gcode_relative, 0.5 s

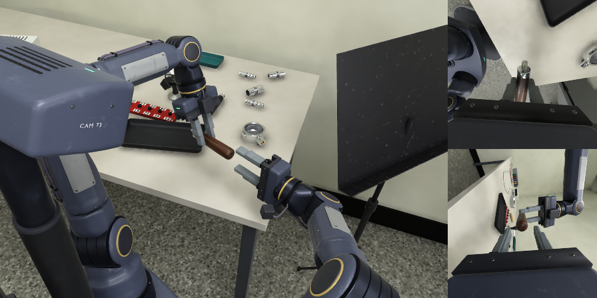R 408 157 147, -23 97 0, 0 0 100, 48. L 380 271 151, 8 -34 -94, 97 23 0, 25. Base. Camera -17 -347 761, 45 60 -66, 83 -56 4

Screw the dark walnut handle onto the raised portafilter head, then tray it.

T1 G91 G1 X-13.8 Y55.6 Z-0.1 A0.0 B0.0 C0.0 S45.3
T2 G91 G1 X0.0 Y0.4 Z-0.1 A0.0 B0.0 C0.0 S0.2
M100 (base) 0.0 -0.3 0.0
